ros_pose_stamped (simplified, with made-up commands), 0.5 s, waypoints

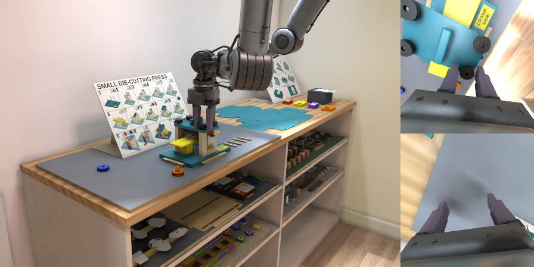R 533 -223 897, -3 3 -100, -66 75 4, 79. L 300 128 978, 0 0 -100, -97 -23 0, 35. Base. Camera -420 1035 1307, 60 -74 -30, -78 -63 0
right_pose: {position: {x: 0.5330, y: -0.2226, z: 0.8969}, orientation: {x: 0.350, y: -0.937, z: -0.020, w: 0.008}}
right_gripper: {position: 0.0790}
left_pose: {position: {x: 0.2998, y: 0.1277, z: 0.9782}, orientation: {x: 0.786, y: -0.618, z: 0.002, w: 0.000}}
left_gripper: {position: 0.0351}
base: {forward: 0.0000, left: 0.0000, turn_left: 0.000}

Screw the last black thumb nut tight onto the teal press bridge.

right_pose: {position: {x: 0.5326, y: -0.2225, z: 0.8967}, orientation: {x: 0.350, y: -0.937, z: -0.020, w: 0.009}}
left_pose: {position: {x: 0.3001, y: 0.1272, z: 0.9781}, orientation: {x: 0.972, y: -0.233, z: 0.001, w: 0.000}}
base: {forward: 0.0001, left: 0.0001, turn_left: 0.000}
